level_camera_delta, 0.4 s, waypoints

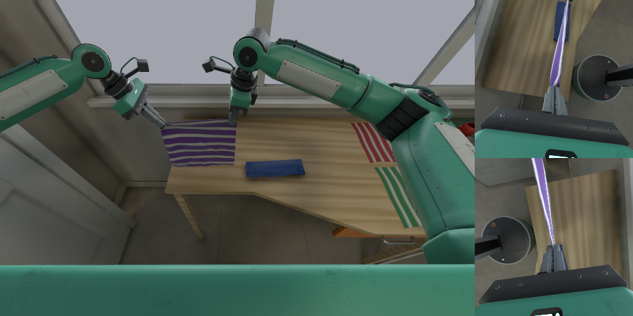R -15 386 448, -23 97 2, 1 -2 100, 2. L -238 393 445, 47 88 1, 0 1 -100, 2. Base. Head 0 52. Camera 1394, 0 79 61, 100 0 0

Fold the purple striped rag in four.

R500504485499500500499 L501503486498501500498 B500500500
